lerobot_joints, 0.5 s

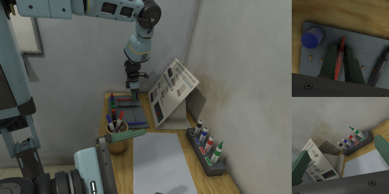R joints 61 -13 -73 58 120 -20 140, 421 332 244, 7 99 -10, 75 -12 -65, 110. L joints 16 92 -119 88 -86 -30 65, -123 657 24, 4 10 -99, 92 -39 0, 14. Torso joints 489. Base. Camera 563 194 503, -68 55 -49, 58 81 11
{"right_j1.pos": 61.3, "right_j2.pos": -13.4, "right_j3.pos": -73.5, "right_j4.pos": 58.4, "right_j5.pos": 120.1, "right_j6.pos": -19.7, "right_j7.pos": 140.0, "right_grip.pos": 100, "left_j1.pos": 15.5, "left_j2.pos": 92.4, "left_j3.pos": -119.4, "left_j4.pos": 88.3, "left_j5.pos": -86.2, "left_j6.pos": -30.4, "left_j7.pos": 64.6, "left_grip.pos": 13, "t1.pos": 489.2, "forward.pos": 0.0, "left.pos": 0.0, "turn_left.pos": 0.0}

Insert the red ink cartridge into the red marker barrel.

{"right_j1.pos": 61.3, "right_j2.pos": -13.4, "right_j3.pos": -73.4, "right_j4.pos": 58.4, "right_j5.pos": 120.2, "right_j6.pos": -19.7, "right_j7.pos": 140.0, "right_grip.pos": 100, "left_j1.pos": 15.3, "left_j2.pos": 95.9, "left_j3.pos": -118.8, "left_j4.pos": 91.4, "left_j5.pos": -87.7, "left_j6.pos": -30.0, "left_j7.pos": 64.5, "left_grip.pos": 0, "t1.pos": 489.2, "forward.pos": 0.1, "left.pos": -0.2, "turn_left.pos": 0.0}
